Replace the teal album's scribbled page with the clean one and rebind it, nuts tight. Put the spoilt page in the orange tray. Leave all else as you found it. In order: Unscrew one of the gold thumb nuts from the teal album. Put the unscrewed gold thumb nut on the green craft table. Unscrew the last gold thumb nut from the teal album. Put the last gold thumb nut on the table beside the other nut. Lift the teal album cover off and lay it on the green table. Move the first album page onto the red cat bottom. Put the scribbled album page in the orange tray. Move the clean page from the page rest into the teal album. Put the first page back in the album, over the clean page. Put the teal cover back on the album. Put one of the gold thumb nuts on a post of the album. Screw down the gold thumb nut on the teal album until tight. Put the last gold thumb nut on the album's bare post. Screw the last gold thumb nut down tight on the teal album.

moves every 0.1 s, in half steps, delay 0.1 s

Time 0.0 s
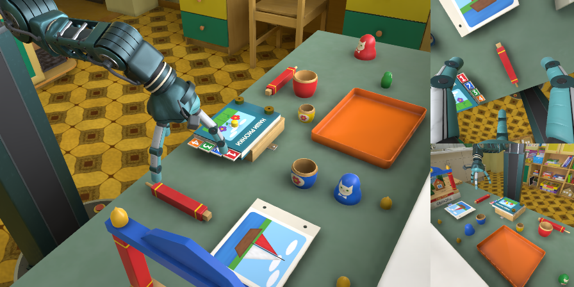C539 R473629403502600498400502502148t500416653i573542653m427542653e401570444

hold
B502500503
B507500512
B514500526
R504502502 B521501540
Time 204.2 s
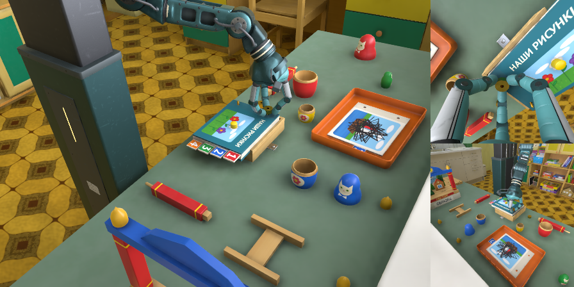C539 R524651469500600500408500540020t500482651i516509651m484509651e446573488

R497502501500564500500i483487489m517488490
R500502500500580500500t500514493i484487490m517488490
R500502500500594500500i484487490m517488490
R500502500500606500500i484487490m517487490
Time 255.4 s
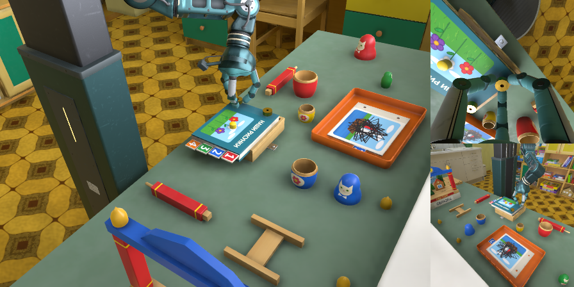C539 R504651482499600500524500597026t500479651i518511651m482510651e449573490

R498500499501382498500t500497500m497502500
R500500500501384498500i502501501m497502501
R500500500501384498500t500500501i502501502m499501502
R500500500501396498500t500503501i499499501m502499501
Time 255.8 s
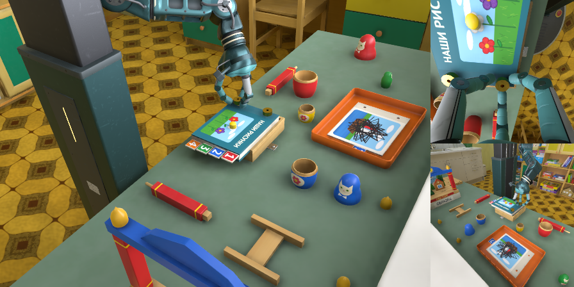C539 R504651482499600500444499583031t500476651i520512651m479512652e435573488

R498500499501412498500i497498501
R500500500501424498500t500505500i496498500m505497500
R499498497501444498500t500504500i496498500
R500498496499468497500t500502499i498499499m502499499
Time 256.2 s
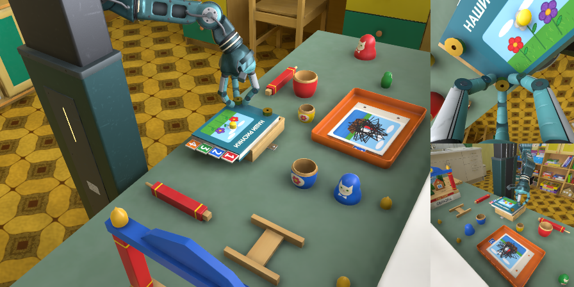C539 R504651483499600500406499535025t500480653i518511653m482510653e426572489

R497500496500508500500t500507496i490494495m509495495
R496502498499546502500t500512494i484491491m517490490
R498500499500568500500t500513494m517490490
R500498500500582500500t500510496i488493494m514492493
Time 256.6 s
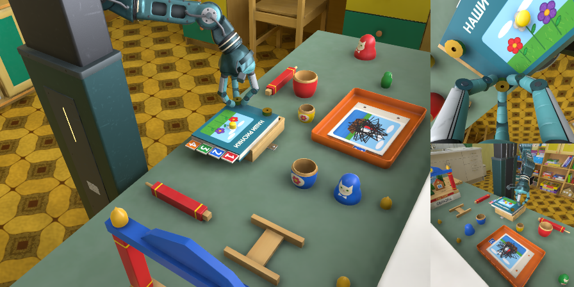C539 R504651482499600500415500553020t500482651i516509651m484509652e427572489

R500498500500600500500
R503498499498614499500t500510495i487493493m514492492
R503498499497618501500t500512494i485492491m517490490
R502498501499618502500t500514493i483490490m519489489
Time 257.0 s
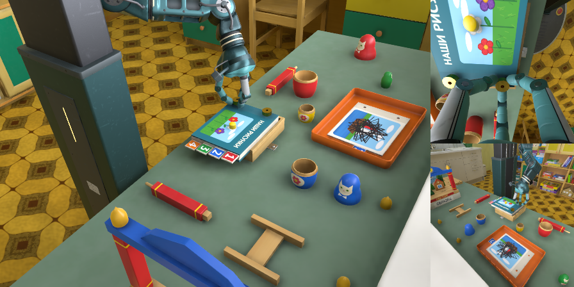C539 R504651482500600500474500597020t500482651i516509651m484509652e437573489

R502498501500618500500i482490489m520488488
R502498501500618500500m519489488
R502498501500618500500
R502498501501596503500t500507497i491495496m510494495
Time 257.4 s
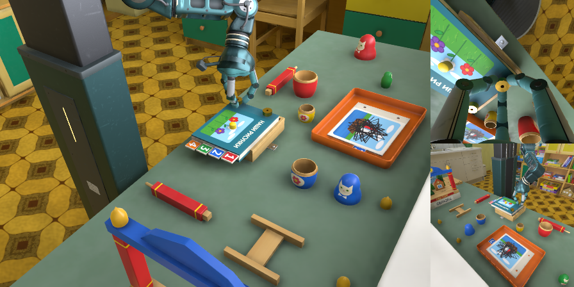C539 R504651482501600499546500589020t500482651i516509651m484509651e448573490

R502498501501554503500t500501500i500500501m500500501
R502498501502496501500t500499500i501500500m499501500
R500500500503436499500t500499500i501501500m499501500
R499500502503398499500t500498499i501501499m498501499
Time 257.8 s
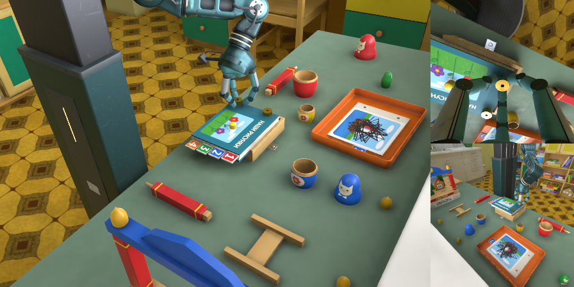C539 R504651482500600500565500576023t500480652i517510652m483510652e454572490

R497500501500384500500t500498499i502501499m497501500
R498500499500382500500t500496499i503502499m497502500
R498500499500382500500t500497500
R500500500501382498500t500497501i503501501m498501500
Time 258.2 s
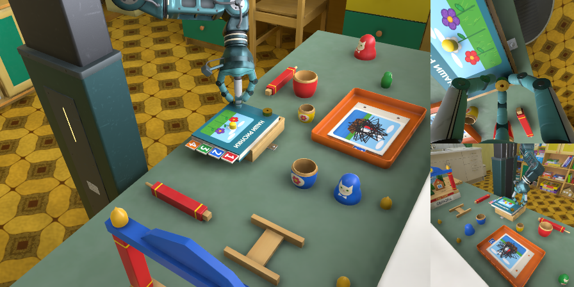C539 R504651482499600500489500599029t500477651i520511651m480512652e442573490

R500500500501382498500t500498501i502501501m498501500
R498500499501392498500t500503501i498499501m503498500
R497500501501410498500
R499500502501420498500t500505500i497498500
